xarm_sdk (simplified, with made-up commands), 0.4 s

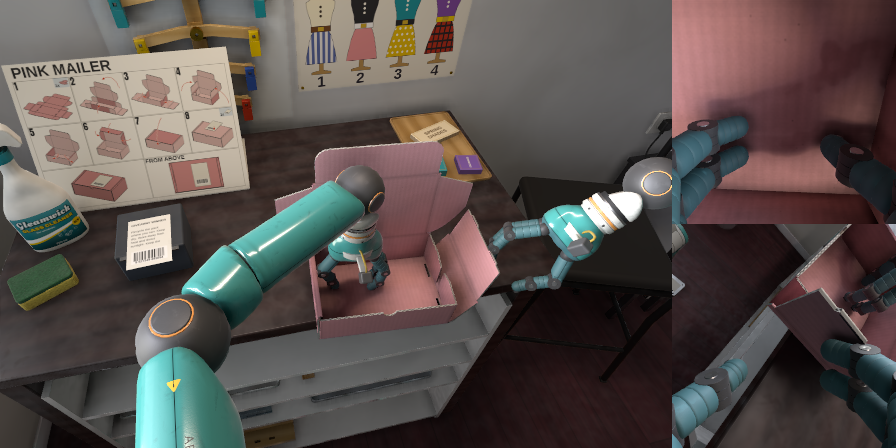R 461 -199 102, 4 67 -75, 67 54 52, 50, tips 0 -34 145, 12 33 147, -12 33 146. L 544 42 19, 0 -1 -100, 8 100 -1, 49, tips 0 34 145, 12 -32 146, -12 -33 146. Base. Camera 139 172 662, 64 -15 -75, -21 -98 1
right.set_servo_cartesian([461.4, -198.6, 102.0, 145.3, -25.0, 145.3])
right.set_gripper_position(337)
right.move_thumb(0.0, -34.1, 145.1)
right.move_index(11.5, 33.1, 146.9)
right.move_middle(-11.5, 32.9, 146.3)
left.set_servo_cartesian([543.8, 42.2, 19.1, -179.6, 0.2, 175.4])
left.set_gripper_position(333)
left.move_thumb(0.0, 34.1, 145.2)
left.move_index(11.5, -32.4, 146.3)
left.move_middle(-11.5, -32.5, 146.3)
base.move(0.0, 0.0, 0.0)

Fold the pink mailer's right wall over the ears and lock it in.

right.set_servo_cartesian([472.0, -176.3, 112.6, 144.1, -13.4, 158.6])
right.set_gripper_position(344)
right.move_thumb(0.0, -34.4, 145.1)
right.move_index(11.5, 33.0, 146.9)
right.move_middle(-11.5, 33.4, 146.3)
left.set_servo_cartesian([543.5, 43.3, 6.6, -180.1, -0.1, 175.4])
left.set_gripper_position(383)
left.move_thumb(0.0, 34.7, 145.6)
left.move_index(11.5, -40.4, 148.3)
left.move_middle(-11.5, -37.8, 147.5)
base.move(-0.1, 0.0, 0.0)
